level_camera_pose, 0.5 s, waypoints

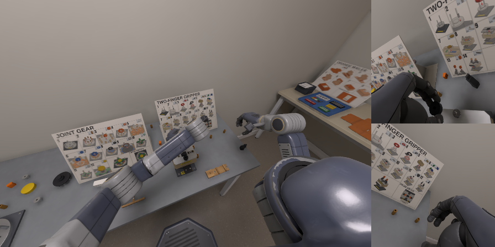R 286 473 420, -4 99 17, -17 -17 97, 35, tips 15 22 124, 24 72 126, 6 72 125, -10 40 66, -21 39 60. L -40 537 371, 0 100 0, 78 0 -62, 18, tips 15 -29 124, 24 -62 125, 6 -63 125, -10 -43 56, -22 -42 51. Base. Head -20 46. Camera 725, 0 72 69, 100 0 0
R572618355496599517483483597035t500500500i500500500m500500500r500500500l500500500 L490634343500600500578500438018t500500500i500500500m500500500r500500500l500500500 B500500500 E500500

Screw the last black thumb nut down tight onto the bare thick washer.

R571618355496599517483483597036l501500499 L495638345500600500578500438003t501488497i499508498m500504498r500501500l501500500
